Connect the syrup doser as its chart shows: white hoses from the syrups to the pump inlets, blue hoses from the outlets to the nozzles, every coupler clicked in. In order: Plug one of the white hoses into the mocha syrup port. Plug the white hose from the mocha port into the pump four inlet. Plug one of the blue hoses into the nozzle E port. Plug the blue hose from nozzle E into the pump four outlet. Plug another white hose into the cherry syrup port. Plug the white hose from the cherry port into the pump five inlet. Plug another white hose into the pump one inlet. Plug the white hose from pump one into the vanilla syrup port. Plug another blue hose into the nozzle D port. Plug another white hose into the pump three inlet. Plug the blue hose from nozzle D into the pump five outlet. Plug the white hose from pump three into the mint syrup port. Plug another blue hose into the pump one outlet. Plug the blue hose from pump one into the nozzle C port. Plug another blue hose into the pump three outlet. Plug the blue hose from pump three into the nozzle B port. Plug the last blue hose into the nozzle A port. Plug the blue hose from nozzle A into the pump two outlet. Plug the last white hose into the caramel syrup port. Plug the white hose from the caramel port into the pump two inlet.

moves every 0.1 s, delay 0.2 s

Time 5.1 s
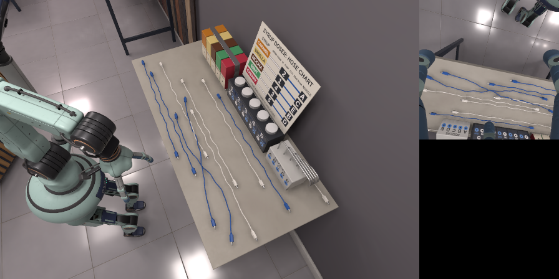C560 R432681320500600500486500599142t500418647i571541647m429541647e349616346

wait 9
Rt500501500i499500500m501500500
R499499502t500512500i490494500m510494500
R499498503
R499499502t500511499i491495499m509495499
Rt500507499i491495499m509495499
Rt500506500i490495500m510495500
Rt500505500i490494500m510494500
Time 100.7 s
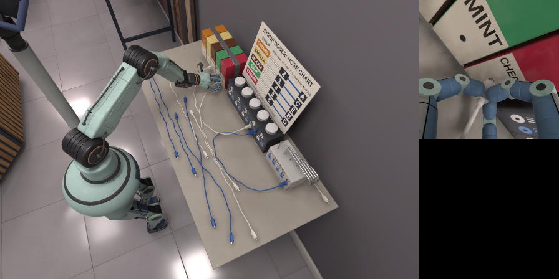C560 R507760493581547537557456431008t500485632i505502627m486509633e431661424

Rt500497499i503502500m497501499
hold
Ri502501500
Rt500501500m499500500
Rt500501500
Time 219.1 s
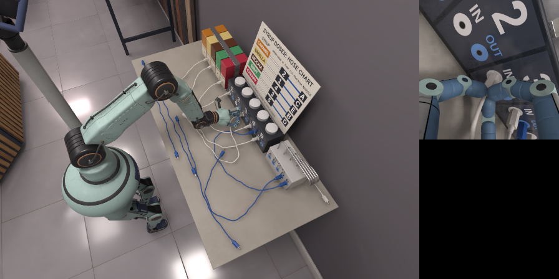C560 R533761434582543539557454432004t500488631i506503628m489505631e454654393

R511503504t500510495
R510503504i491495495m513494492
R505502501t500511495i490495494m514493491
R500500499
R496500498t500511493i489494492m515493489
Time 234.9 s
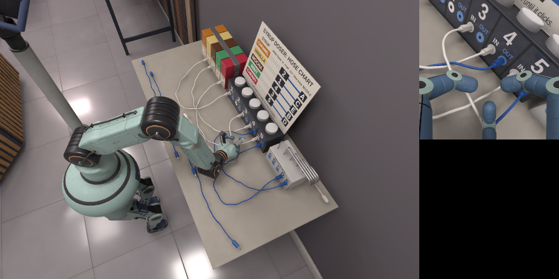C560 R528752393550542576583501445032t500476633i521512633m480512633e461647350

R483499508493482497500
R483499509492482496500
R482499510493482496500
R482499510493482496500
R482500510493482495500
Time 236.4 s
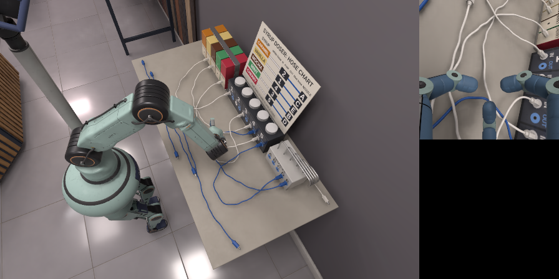C560 R495752408489565575585467541032t500476633i521512633m480512633e455638358

R479501512497481497500
R479501513497481498500
R480501514496481498500
R478503518496481498500
R477506521496482498500
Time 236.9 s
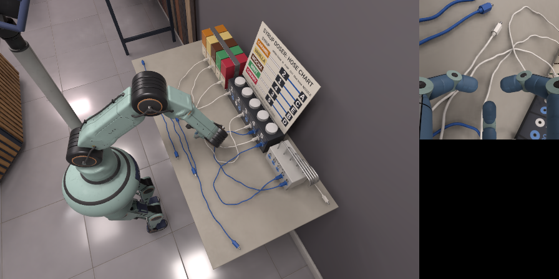C560 R483752413470571564563464569032t500476633i521512633m480512633e453637365

R476510526497485499500
R477513530498488499500
R482514527
R490511519499498500500
R496506510
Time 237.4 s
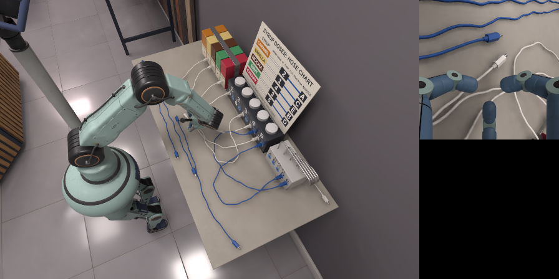C560 R470757426456575549540467586032t500476633i521512633m480512633e451638376

hold
hold
hold
R495503506
R489506513501501500500
R485509518501502500500
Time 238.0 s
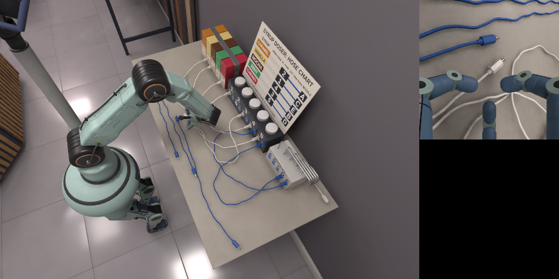C560 R469760429456576548539468586032t500476633i521512633m480512633e451640380

R484511520
R486515518
R490517513
R495516507
R498513502
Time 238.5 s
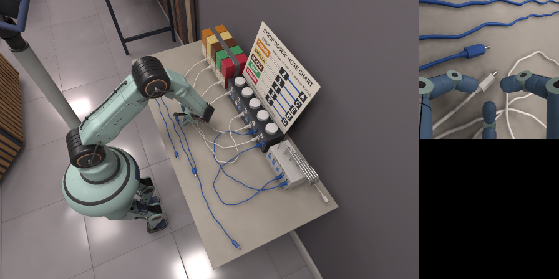C560 R461765438457575550541467585032t500476633i521512633m480512633e450643386

R500509500
R500504500500501500500t500508500i495497500m505497500
R500503501t500513500i489494500m511494500
R501503501501500500500m511494500
R501503501t500500499i498499498m502498498
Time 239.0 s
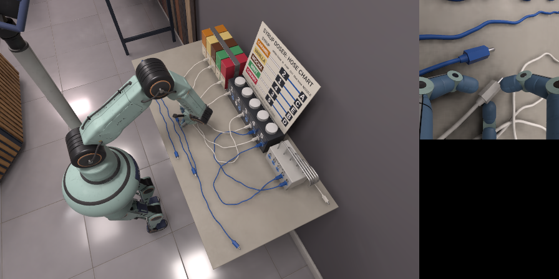C560 R460771439457575550542468585029t500478632i520511633m480512633e452646389

Rt500500498i498499497m503496495
Rt500500497i498499496m504495494
Rt500502499i496498498m505495496
hold
R500499500i498499500
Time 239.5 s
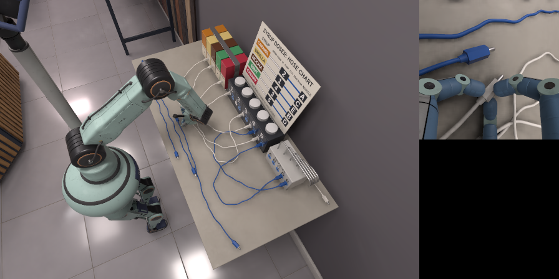C560 R460771440457575550542467585014t500486631i512507631m486510632e452647389

R500494500
R500488500i500500501m503495497
R500482500t500502500i501501501m502495498
R500480500
R500479500t500502499
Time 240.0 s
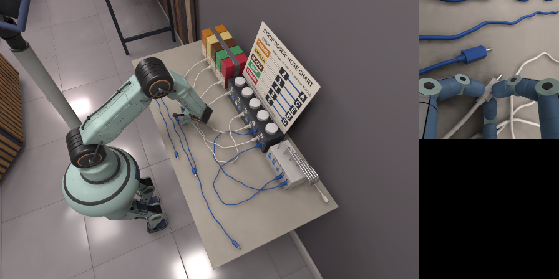C560 R460769440457575550542467585013t500485632i511506630m486509632e451645388

R500481500m502497498
R500489500t500501499
R500496500
hold
hold
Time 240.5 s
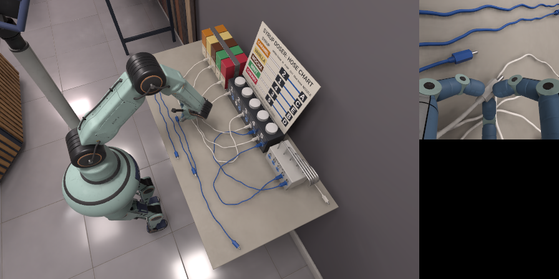C560 R460759440457575550542467585014t500485632i511507631m485509633e447638386

R504491507501502501500t500502499m503497498
R508483513502506501500i500499500
R509480516503511502500
R509480516505515503500
R508482513506517503500
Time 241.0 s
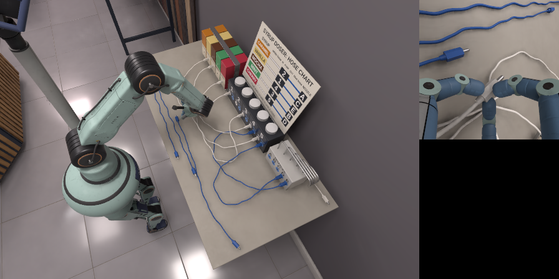C560 R462755443458574553545466583014t500485632i512507631m485508633e446637386

R506485511506518502500i499500499m503496497
R505485511506518502500
R505486510505518502500t500503499i498499499m504496497
R506486510505518501500i499500500
R506486511505518500500t500502499i500500501m503497498
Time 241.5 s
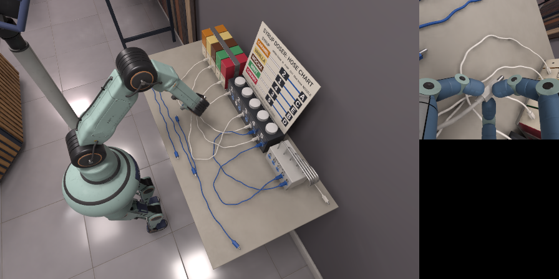C560 R466746451474566570569462561014t500485632i511506630m485508633e441631383

R505486511504518500500t500503499i499500500m504496497
R505485512504519500500t500503498i499499499m505496496
R505486513504519500500t500504498i498499498m506495496
R505488514503518500500
R506489515501519500500
